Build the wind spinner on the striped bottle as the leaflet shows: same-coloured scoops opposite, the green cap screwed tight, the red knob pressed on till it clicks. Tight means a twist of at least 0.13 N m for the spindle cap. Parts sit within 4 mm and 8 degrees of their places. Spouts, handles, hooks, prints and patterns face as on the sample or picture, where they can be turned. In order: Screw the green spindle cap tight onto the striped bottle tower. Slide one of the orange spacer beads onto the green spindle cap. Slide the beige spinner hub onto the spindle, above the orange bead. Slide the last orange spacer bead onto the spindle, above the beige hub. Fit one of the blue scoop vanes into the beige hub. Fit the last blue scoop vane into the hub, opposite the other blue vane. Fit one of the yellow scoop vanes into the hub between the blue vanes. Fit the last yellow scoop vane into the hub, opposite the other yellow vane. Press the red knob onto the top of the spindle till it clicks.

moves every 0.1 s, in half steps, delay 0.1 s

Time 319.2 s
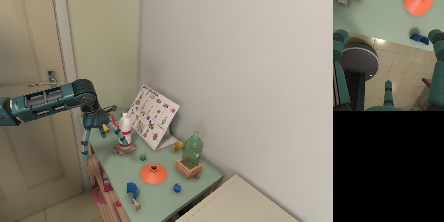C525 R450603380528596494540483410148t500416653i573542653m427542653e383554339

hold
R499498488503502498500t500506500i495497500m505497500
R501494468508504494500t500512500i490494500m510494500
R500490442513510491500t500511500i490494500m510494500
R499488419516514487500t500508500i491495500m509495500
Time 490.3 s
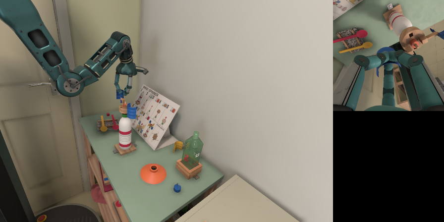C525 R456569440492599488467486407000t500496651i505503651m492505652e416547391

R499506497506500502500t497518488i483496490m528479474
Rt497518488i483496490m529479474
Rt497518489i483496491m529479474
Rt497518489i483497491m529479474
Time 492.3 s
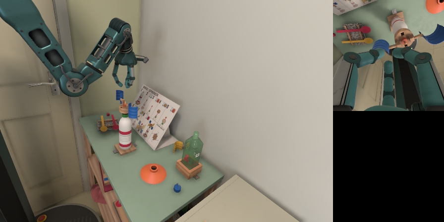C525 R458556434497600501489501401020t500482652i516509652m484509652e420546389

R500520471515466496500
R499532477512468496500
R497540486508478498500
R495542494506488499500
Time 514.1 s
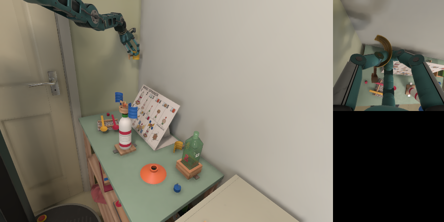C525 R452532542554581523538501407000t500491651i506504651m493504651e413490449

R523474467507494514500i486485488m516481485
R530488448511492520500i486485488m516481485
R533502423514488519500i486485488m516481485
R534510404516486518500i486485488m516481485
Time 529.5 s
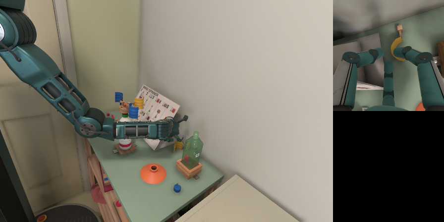C525 R526623430536581547496551414022t500481652i517510653m483510653e440579377

hold
hold
hold
R505484486503502502500
R509472477507502505500
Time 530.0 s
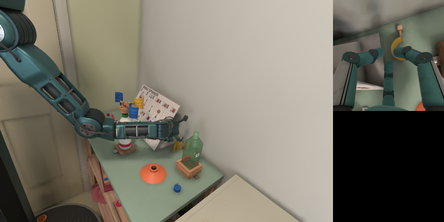C525 R526621429535581547496552414022t500481652i517510653m483510653e440578376

R509484487
R504514508
R498546521497500498500
R496564524493500495500
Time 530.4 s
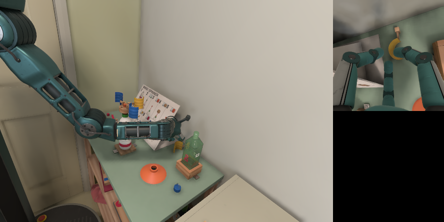C525 R527621428534580549495553416022t500481652i517510653m483510653e442577376

R496562517
R498546506
R500526500499500497500
hold
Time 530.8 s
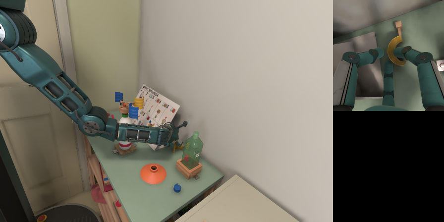C525 R527633431536581546496551414022t500481652i517510653m483510653e443576378

R500500500
hold
Rt500503500i497498500m503498500
Rt500505500i495497500m505497500
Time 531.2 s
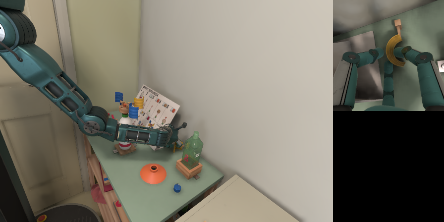C525 R527633431537581546496551414022t500481652i517510653m483510653e443576378

Rt500505500m505497499
Rt500505500i495497499m506497499
Rt500505500i495497500m505497500
Rt500505500i495497500m504498500
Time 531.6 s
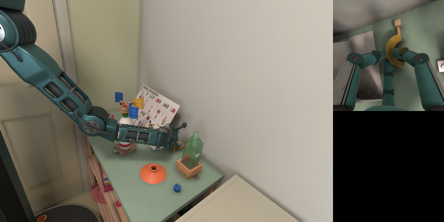C525 R527633431537581546496551414008t500488652i511506652m490506652e443576378

Rt500505500i495497500m505497500
Rt500503498i494497497m505497497
Rt500510494i484491490m515491490
Rt500518489i476486481m523487482
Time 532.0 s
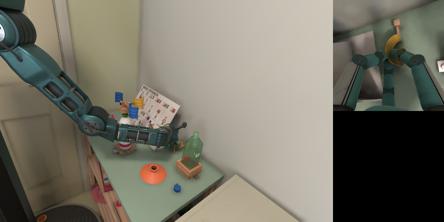C525 R527633431537581546496551414002t500491652i509505653m492504653e443576378

R500498500t500519488i474485479m525486480
R500486500
R500474500
R500466500
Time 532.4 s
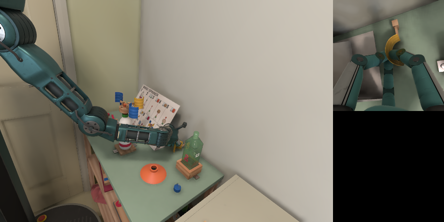C525 R527631431537581546496551414000t500493651i508505652m494503651e442577378

R498466499
R500476500
R500490500
hold
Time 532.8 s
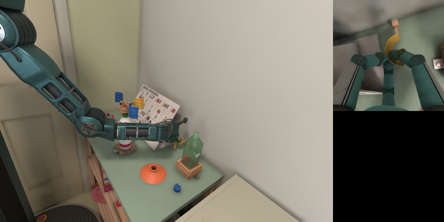C525 R527625431537581546496551414000t500493651i508505652m494503651e441578377

hold
R498480496500502500500
R492462487496504499500
R478458461489512498500
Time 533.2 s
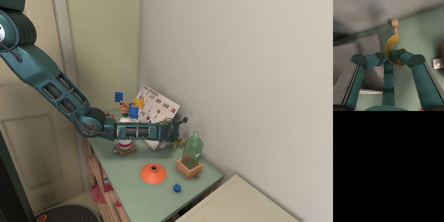C525 R527623430537581546495551414000t500493651i508505652m494503651e439579377

R462468438485522497500
R448476421483526496500
R440484413483526496500
R438492410486524500500
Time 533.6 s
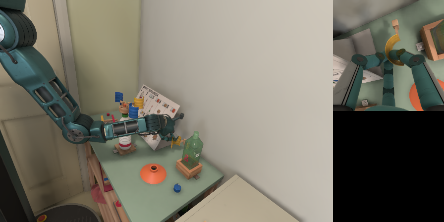C525 R517616414546584529482541410000t500493651i508505652m494503651e423587373

R441496409487524501500
R443498406492522502500
R446500405494522501500
R448504402497520501500
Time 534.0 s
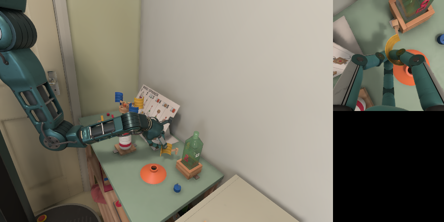C525 R506616397548586517469535412000t500493651i508505652m494503651e408591369

R451506401500520500500
R452508400503518499500
R454510401506518499500
R455514402511516498500
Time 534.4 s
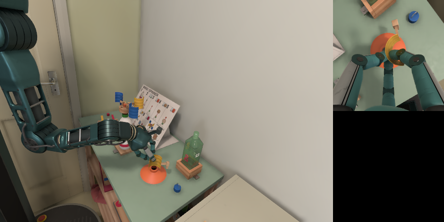C525 R496617376551586511457536417000t500493651i508505652m494503651e396592368

R457522403515514496500
R462538414516510494500
R471550432514508493500
R484554460511504495500
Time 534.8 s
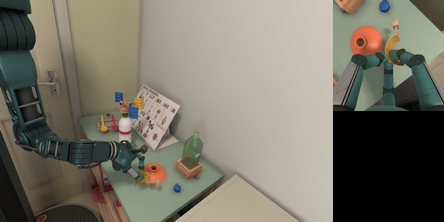C525 R487623358555582516452547426000t500493651i508505652m494503651e392592370

R493548486
R499528497
R502510501
hold
